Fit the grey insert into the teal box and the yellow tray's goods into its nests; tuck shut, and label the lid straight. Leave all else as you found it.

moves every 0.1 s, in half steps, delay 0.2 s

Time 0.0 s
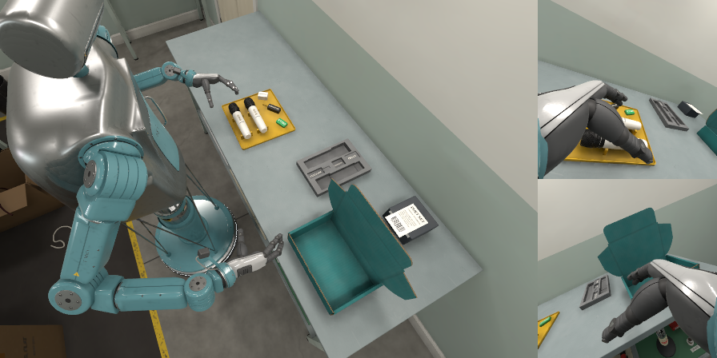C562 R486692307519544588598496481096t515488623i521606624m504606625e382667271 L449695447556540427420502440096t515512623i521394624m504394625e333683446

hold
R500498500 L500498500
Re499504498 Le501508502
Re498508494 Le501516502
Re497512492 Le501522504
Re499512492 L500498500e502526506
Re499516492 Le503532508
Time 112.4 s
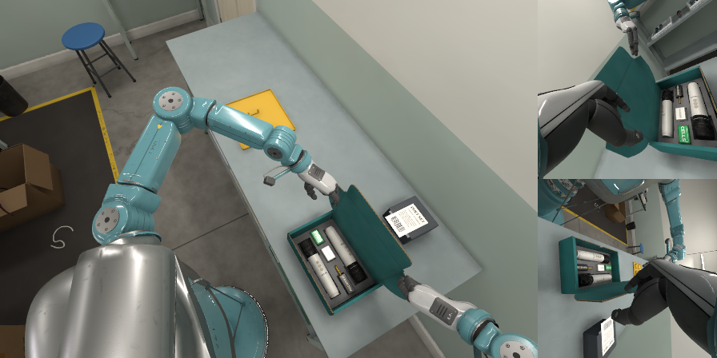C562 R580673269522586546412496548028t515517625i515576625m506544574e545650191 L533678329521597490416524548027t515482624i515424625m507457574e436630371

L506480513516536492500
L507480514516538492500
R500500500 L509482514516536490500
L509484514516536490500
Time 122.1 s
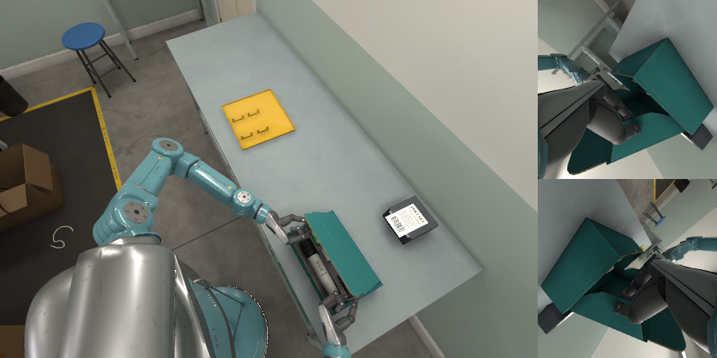C562 R547703269571503570431525569000t517527623i518541622m506544563e518681149 L524703316599503516485475596000t517472623i518458622m507455563e412677365

R497508499502500495500 L497508503504500494500
hold
R498502501501498497500 L501502502
hold
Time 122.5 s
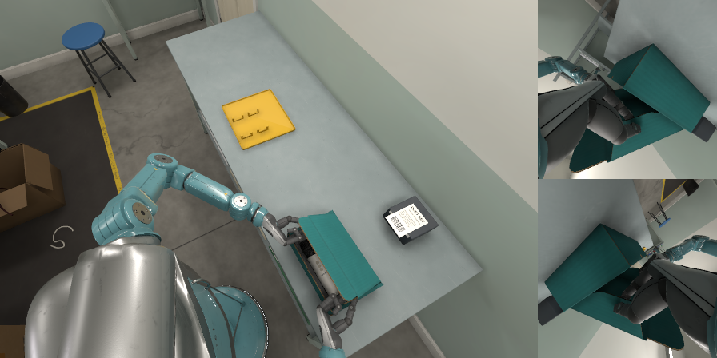C562 R547705267571494570434528570001t517527623i519541622m506545563e512685148 L522706316599493516483472594000t517472623i518458622m507455563e406685359

hold
R499500503 Lt498477493i504519488
Lt499492498i501507496
Lt500501500i500499500
Rt499530488i505476483 Li500499500
Lt500501500i500498500
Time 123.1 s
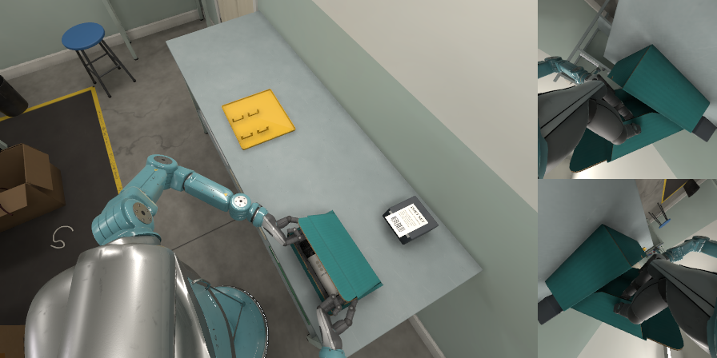C562 R547705267571493570434528570001t517527623i519541622m506545563e512685148 L522706316599493516483472594001t517473624i519458622m507455563e406685358

Lt500501500i500498500
Lt500504500i499491501m500500502
Lt499509500i497479502m500501506
Lt498514500i497474503
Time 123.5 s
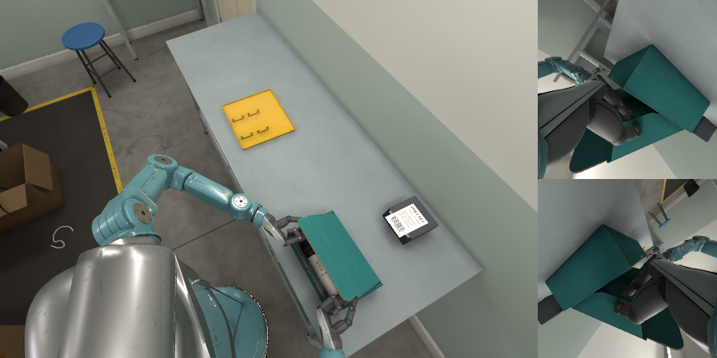C562 R547705267571493570434528570001t516527623i519541622m506545563e512685148 L522706316599493516483472594005t517476624i519456622m507455563e406685358

Lt498518500i498474502
Lt499516500i499477501m500500502
Lt499511500i499483500m500500505
Lt500503500i500490500
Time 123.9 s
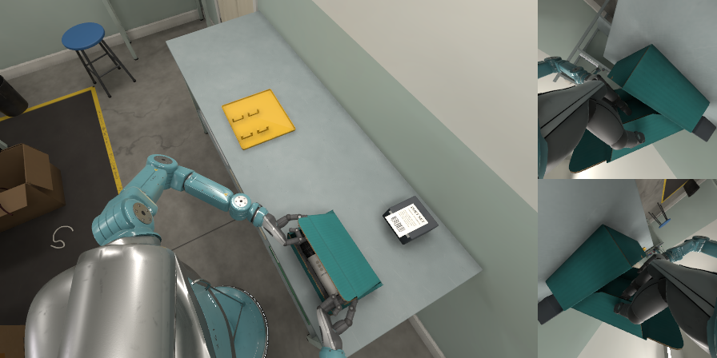C562 R547705267571493570434528570000t516527623i519541622m506545563e512685148 L522706316599493516483472594033t516490624i516429625m507456569e406685358

Lt500499501m500500504
Lt500497500i500498500
Lt500497500
L498500501
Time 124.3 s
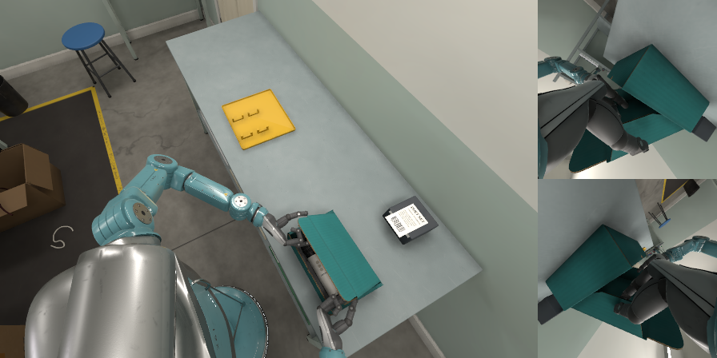C562 R547705267571493570434528570000t516527623i519541622m506545563e512685148 L522706317599493516483472594050t515499624i515412626m507457574e406685358

L494502500
L487502498
L480502496
L472500499
L463498511495498504500
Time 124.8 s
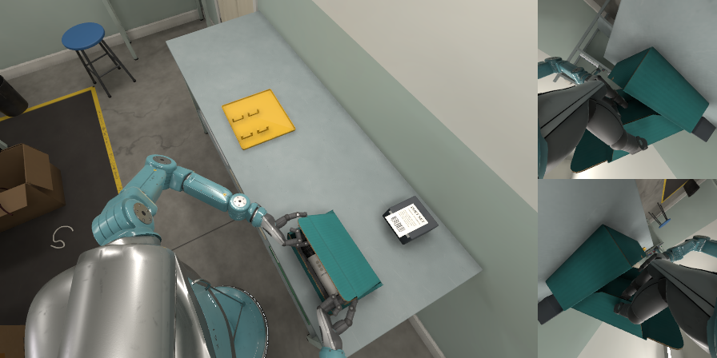C562 R547705267571493570434528570000t516527623i519541622m506545563e512685148 L521706316599493516483472594047t515496624i515411626m507457574e405685358

L460494524490494508500
L459486540486492513500
L460478550479490520500
L468470547476488523500
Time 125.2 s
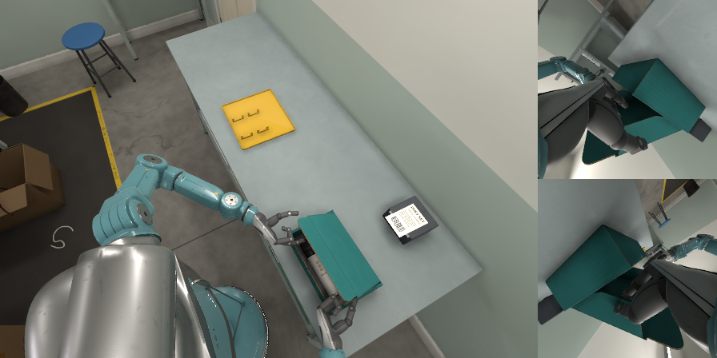C562 R547705267571493570434528570000t516527623i519541622m506545563e512685148 L514706318598496518482474595047t515496624i515411626m507457574e397683358

L478464535473486526500
L490456520473486526500
L496452512473486526500
L500450506473486526500
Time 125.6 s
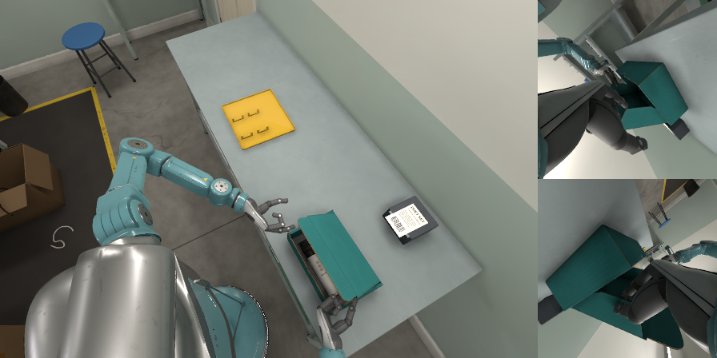C562 R547705267571493570434528570000t516527623i519541622m506545563e512685148 L507700328596516525477486596047t515496624i515411626m507457574e392668365

L500450506473486526500
L502450506473486526500
L502450506473486526500
L503450503473486526500
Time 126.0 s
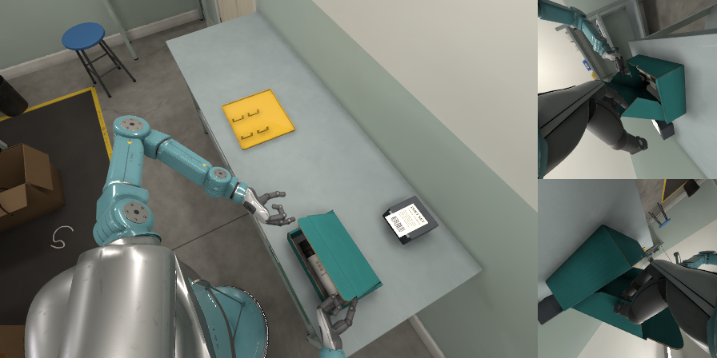C562 R547705267571493570434528570000t516527623i519541622m506545563e512685148 L506691330587539529469500595047t515496624i515411626m507457574e396652371

Rt499530489i506475482 L504450501471486527500
L511454494471486527500
L515458488471486527500
L521462482471486527500
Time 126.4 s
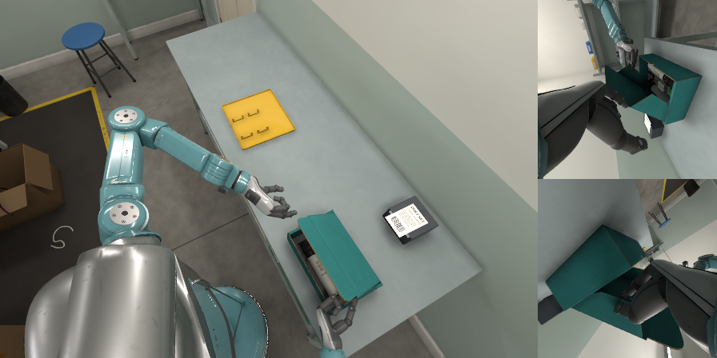C562 R547705267571493570434528570001t516527623i519540622m506545563e512685148 L506682330575560528458510590047t515496624i515411626m507457574e398646372

L524464479471486527500
L528466478472486524500
L529466475472486524500
L529466475473486526500
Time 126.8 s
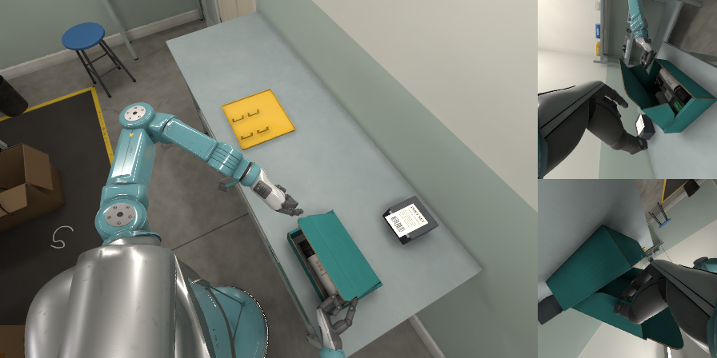C562 R547705267571493570434528570001t516527624i519540621m506545563e512685148 L509674327559578521446518582047t515496624i515411626m507457574e408645374

L530466477473486526500
L529468475473488526500
L530470471474488524500
L536478456476488523500
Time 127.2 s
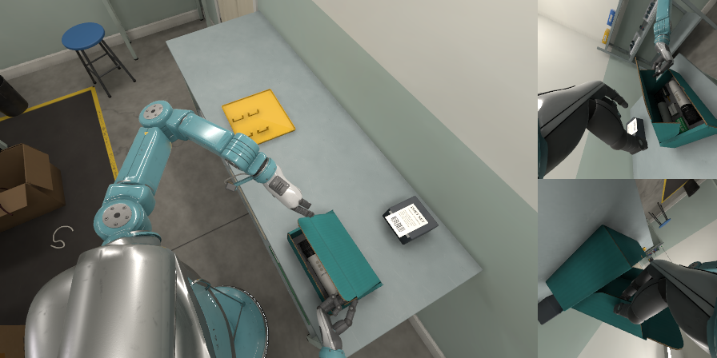C562 R547705267571493570434528570001t516527624i519540621m506545563e512686148 L515668321541591509434522572047t515496624i515411626m507457574e423644374

L541486441477488520500
L548496424481490519500
L552502412482490517500
L555506403482490515500
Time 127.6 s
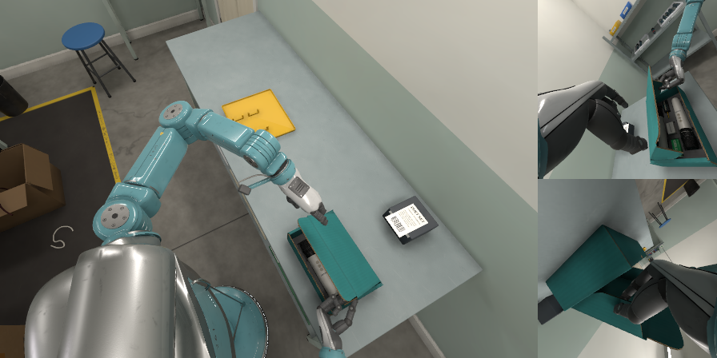C562 R547705267571493570434528570001t516526624i519540621m506545563e512686148 L521663311524597495425522562047t515496624i515411626m507457574e438642371

L556506400484492514500
L556506400484492514500e589494440
L555508401484492514500
L551510404484492514500
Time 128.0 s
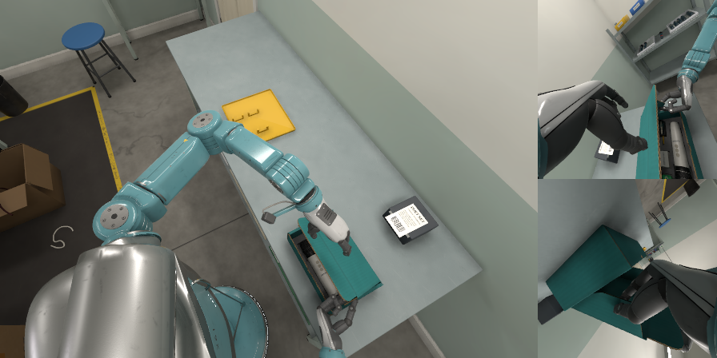C562 R547705267571493570434528570001t516526624i519540621m506545563e512686148 L532664291513598485418519554047t515496624i515411626m507457574e458643361

L548512412486492513500
L540516431488494508500
L528522452491496505500
L512526473494498502500
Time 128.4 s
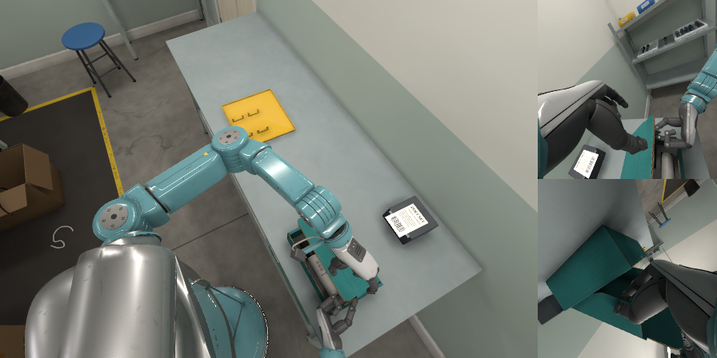C562 R547705267571493570434528570001t516526624i519540621m506545563e512686148 L542666270503597474413515548047t515496624i515411626m507457574e474642347

Rt498531488 L498530488497498497500
L487530494495500493500
L484532495494500489500e483524519
L481532494494500487500
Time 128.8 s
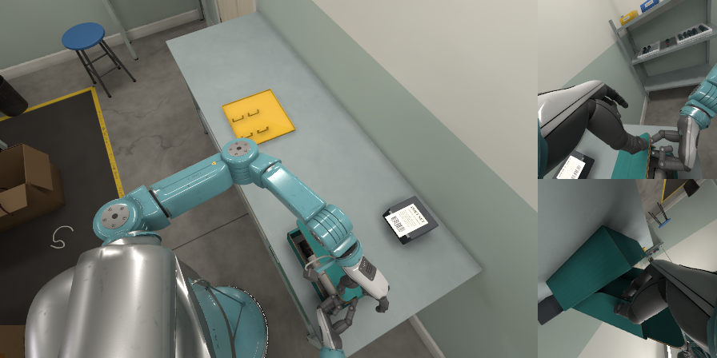C562 R547706267571493570434528570001t516527624i519540621m506545563e512686149 L546670263501595470412515545047t515496624i515411626m507457574e477646342

L481536494493500486500
L484538497493500486500
L489540499493500486500
L494542502493500486500
